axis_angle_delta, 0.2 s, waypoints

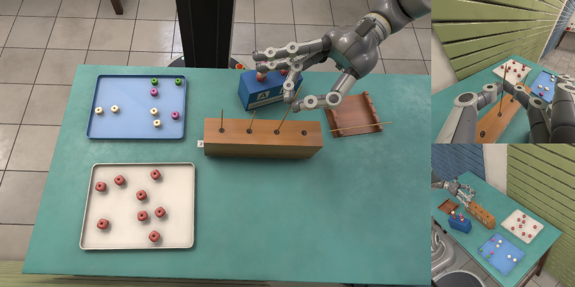R 492 302 1053, 70 -61 -36, -65 -76 3, 0, tips 0 -12 176, 30 113 167, 0 10 179, -30 113 167. Base. Camera 797 184 1512, -36 -5 -93, -17 98 1

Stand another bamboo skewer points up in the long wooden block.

position: -0.1 -0.1 -1.1; rotation: 0.03 0.85 0.53 0.2; thumb: 0.0 0.4 -0.2; index: 0.0 0.3 -0.3; middle: 0.0 -0.5 -0.2; ring: 0.0 0.3 -0.2
base: 0.0 0.0 0.0
